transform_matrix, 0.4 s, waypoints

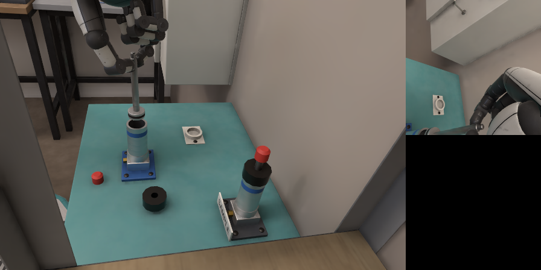R 587 -126 231, 35 -12 -93, 50 87 7, 0, tips 24 51 154, 26 79 156, 9 64 89, -15 60 79, -31 59 72. Camera 663 -579 450, 8 79 -61, 99 -2 11
matrix: -0.795 0.495 0.350 0.587 0.486 0.866 -0.121 -0.126 -0.363 0.074 -0.929 0.231; gripper: 0.000; thumb: 0.024 0.051 0.154; index: 0.026 0.079 0.156; middle: 0.009 0.064 0.089; ring: -0.015 0.060 0.079; little: -0.031 0.059 0.072

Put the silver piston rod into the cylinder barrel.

matrix: -0.798 0.497 0.341 0.587 0.485 0.865 -0.126 -0.126 -0.358 0.065 -0.932 0.223; thumb: 0.025 0.057 0.152; index: 0.027 0.072 0.153; ring: -0.015 0.061 0.079
